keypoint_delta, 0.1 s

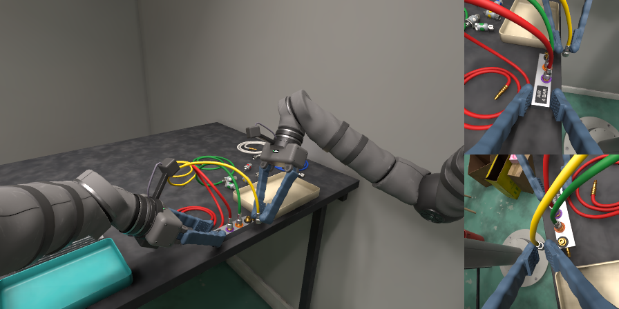R 70 356 504, -33 79 -52, -58 27 77, 10. L -37 372 465, 64 59 49, 61 0 -79, 27. Camera 396, 1 39 92, 100 -1 0

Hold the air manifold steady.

R494499507496501504500497497 L500501500494499508506499493
